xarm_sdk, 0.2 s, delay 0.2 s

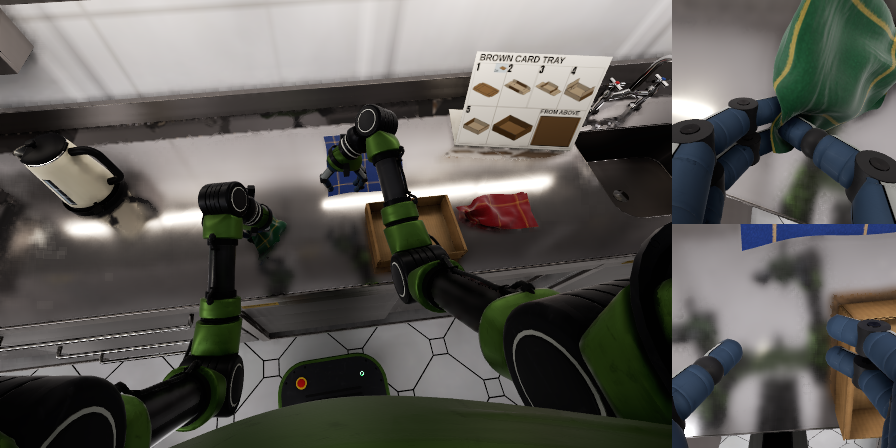R 609 -108 133, -1 0 -100, -3 -100 0, 56, tips 0 -37 146, 12 36 147, -12 36 147. L 519 172 101, 22 33 -92, 0 -94 -34, 0, tips 0 5 142, 12 -6 145, -12 -5 146. Base. Camera 99 -10 847, 48 -7 -88, -15 -99 0
right.set_servo_cartesian([608.9, -107.8, 132.5, 179.8, 0.4, -1.7])
right.set_gripper_position(379)
right.move_thumb(0.0, -37.2, 145.6)
right.move_index(11.5, 36.3, 146.6)
right.move_middle(-11.5, 36.0, 146.7)
left.set_servo_cartesian([519.2, 171.7, 100.9, -159.8, -12.2, -4.2])
left.set_gripper_position(0)
left.move_thumb(0.0, 4.7, 142.2)
left.move_index(11.5, -6.4, 144.8)
left.move_middle(-11.5, -4.8, 146.4)
base.move(0.0, 0.0, 0.0)

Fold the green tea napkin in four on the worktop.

right.set_servo_cartesian([608.9, -107.7, 132.6, 179.8, 0.4, -1.7])
right.set_gripper_position(381)
right.move_thumb(0.0, -37.0, 145.6)
right.move_index(11.5, 36.6, 146.8)
right.move_middle(-11.5, 35.8, 147.0)
left.set_servo_cartesian([519.6, 178.3, 92.3, -163.5, -11.6, -3.2])
left.move_thumb(0.0, -17.8, 127.9)
left.move_index(11.5, 12.1, 134.7)
left.move_middle(-11.5, 18.0, 133.6)
